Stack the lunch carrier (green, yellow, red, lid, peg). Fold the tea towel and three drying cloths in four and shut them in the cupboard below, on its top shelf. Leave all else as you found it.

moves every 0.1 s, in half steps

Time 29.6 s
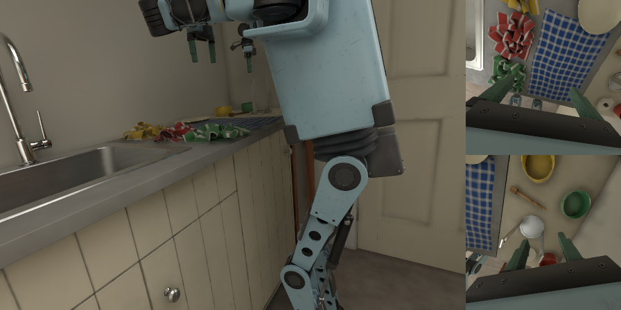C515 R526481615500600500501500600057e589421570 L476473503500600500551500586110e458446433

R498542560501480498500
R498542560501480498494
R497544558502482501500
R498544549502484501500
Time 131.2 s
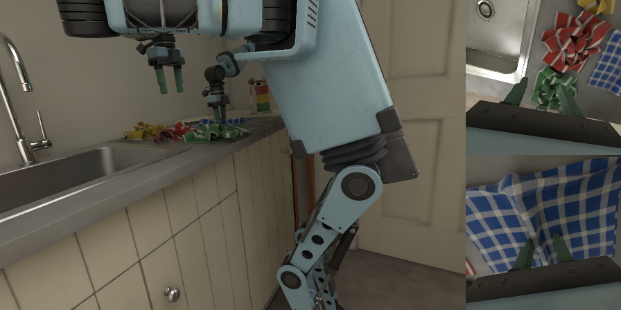C515 R482536528500600501551500586034e541452568 L452498450499600500552500585060e438457375

hold
R501508503501500498494
hold
R502506501500500500494
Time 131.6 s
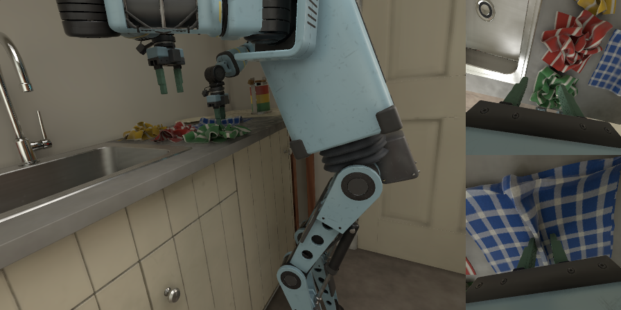C515 R482536528500600501551500586022e541451567 L452498450499600500552500585060e438457375

hold
R504508502501500498493
hold
R502508501500500500495
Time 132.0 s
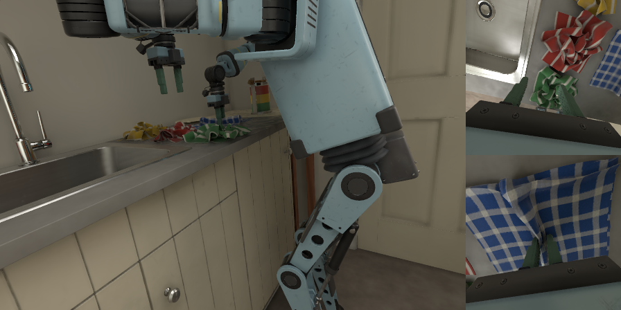C515 R482536528500600501551499586011e541451568 L452498450499600500552500585060e438457375

hold
R502506501499500497495
hold
R500508500500500500500
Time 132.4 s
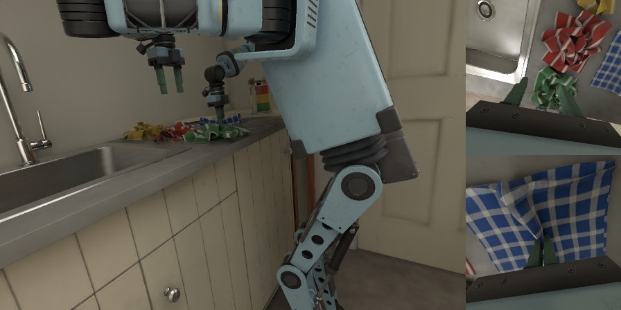C515 R482536528500600500551499586005e541451568 L452498450500600500552500585060e438457375

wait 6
R502506501
hold
hold
R500508500
hold
hold
hold
hold
R502506501
hold
hold
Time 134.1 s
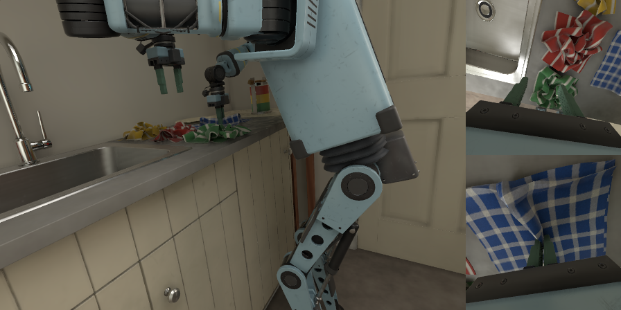C515 R482536528500600500551500586005e541451568 L452498450499600500552500585060e438457375

R500508500
hold
hold
hold
hold
R502506501
hold
hold
R502508501
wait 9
R502506501
hold
R500508500
hold
hold
hold
hold
R502506501
hold
hold
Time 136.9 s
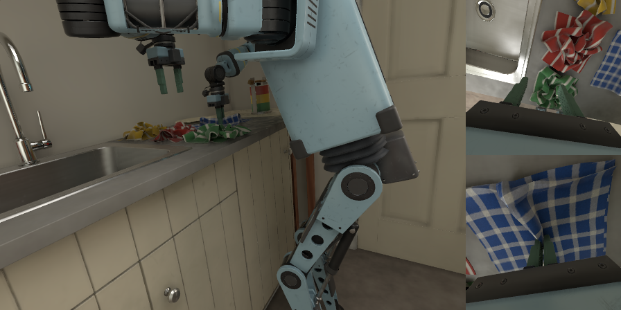C515 R482536528500600500551500586005e541451568 L452498450499600500552500585060e438457375

R502508501
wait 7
Re501512503
hold
R502506501
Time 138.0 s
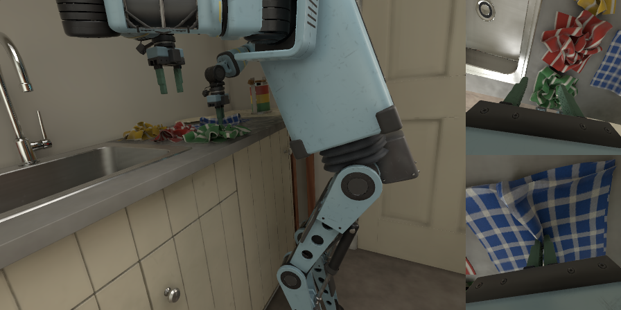C515 R482536528500600500551500586005e541452568 L452498450499600500552500585060e438457375

R500502500
R500494500
R500486500
R500476500
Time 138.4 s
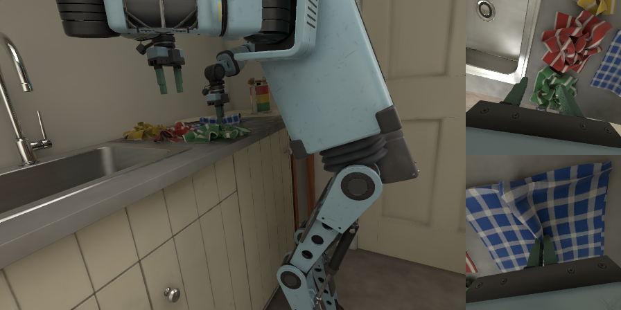C515 R482534528500600500551500586004e542451568 L452498450500600500552500585060e438457375

R502470501
R503464499
R503456497
R507452494
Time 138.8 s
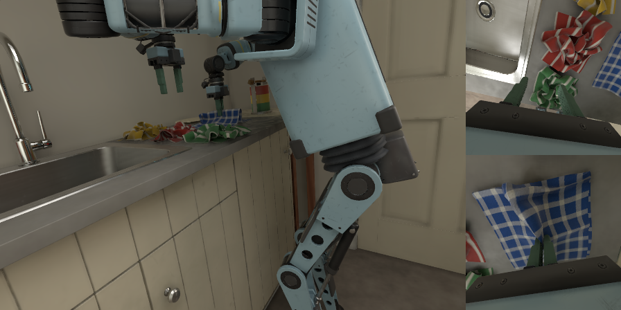C515 R483525528500600500551500586004e544447568 L452498450499600500552500585060e438457375

R507448494e511480500
R507448494e511482500
R507448494
R507446494
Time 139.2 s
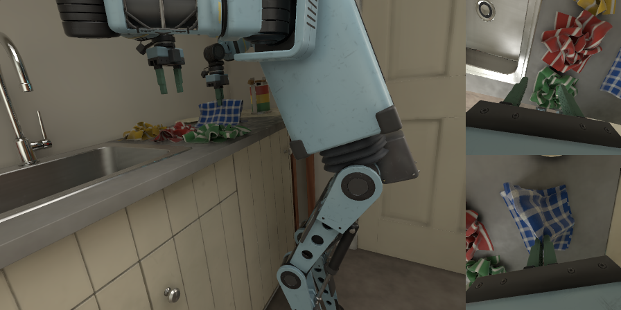C515 R484514526500600501551500586004e547442568 L452498450500600500552500585060e438457375

R507450494
R506454496
R504458495
R503472497
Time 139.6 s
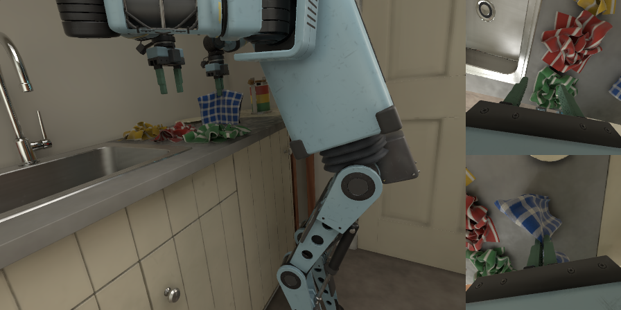C515 R486504525500600501551500586004e549436567 L452498450499600500552500585060e438457375

R501486498
R500494500
hold
hold
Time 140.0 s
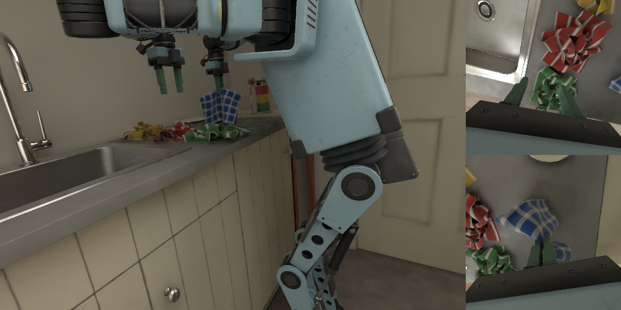C515 R486503525500600501551499586004e549435567 L452498450500600500552500585060e438457375

hold
hold
hold
hold
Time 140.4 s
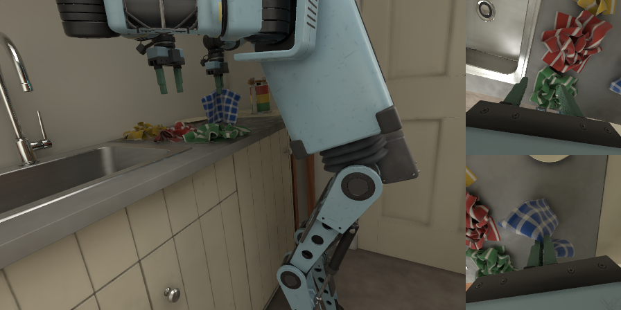C515 R486503525500600501551499586004e549435567 L452498450500600500552500585060e438457375

hold
hold
hold
hold
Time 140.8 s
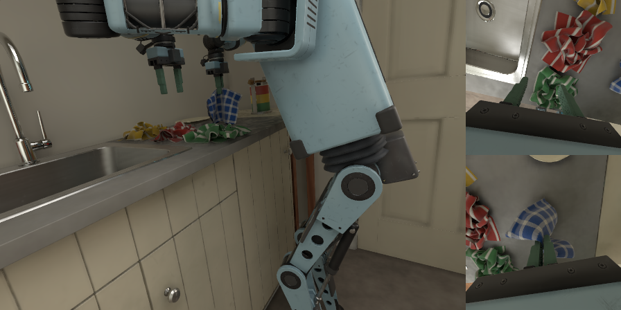C515 R486503525500600501551499586004e549435567 L452498450500600500552500585060e438457375

hold
hold
hold
hold
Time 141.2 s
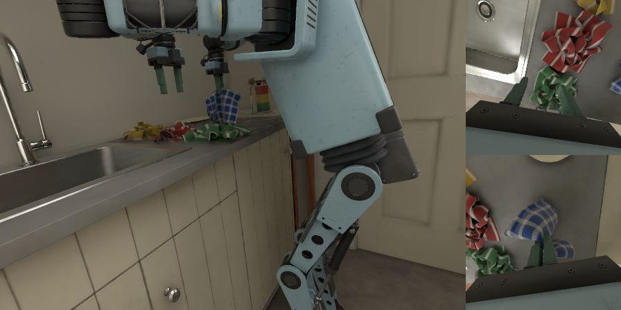C515 R486503525500600501551499586004e549435567 L452498450500600500552500585060e438457375

hold
hold
R500500500500498500500
R498500504500494500500
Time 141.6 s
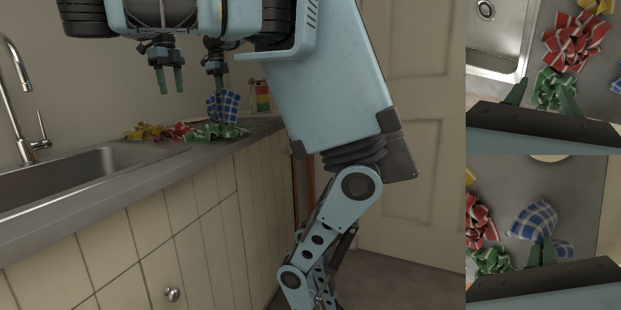C515 R486503525500600501550499587004e549435567 L452498450500600500552500585060e438457375

R495500507500484500500e498510506
R492498509500476500500
R489498511500472500500
R488500512500470500500
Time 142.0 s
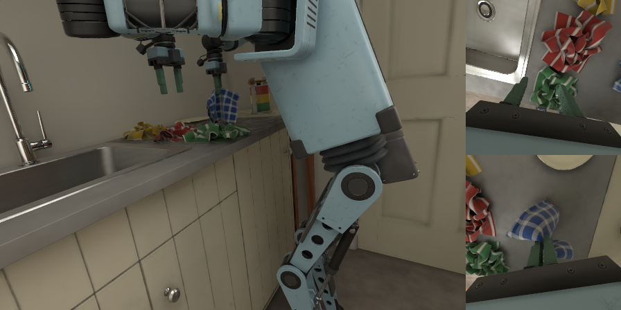C515 R484503528500600501533499594004e549437568 L452498450499600500552500585060e438457375

R488500512500468500500
R488498512500466500500
R487498514500466500500
R487500514500468500500
